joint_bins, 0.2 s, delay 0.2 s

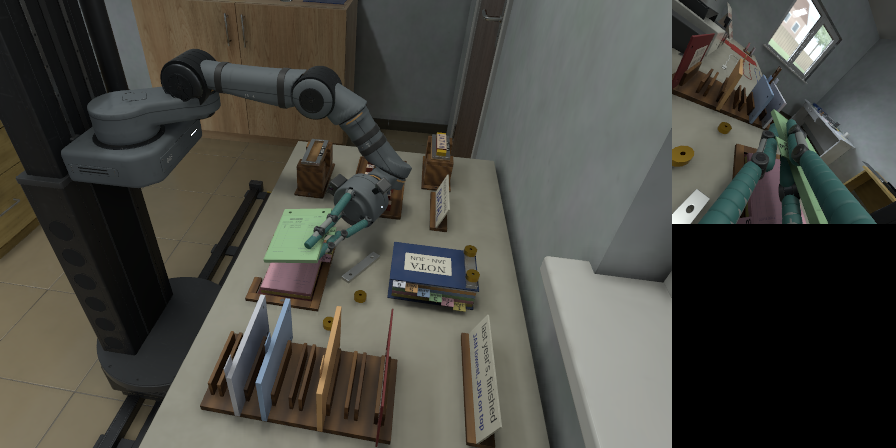R joints -32 37 83 60 -114 123 -160, 527 -225 108, -42 -91 -7, -15 0 99, 14. Torso joints 660. Base. Camera 664 -827 655, -12 77 -62, 99 17 2

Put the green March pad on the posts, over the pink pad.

129 126 130 126 129 130 125 0 128 128 128 128
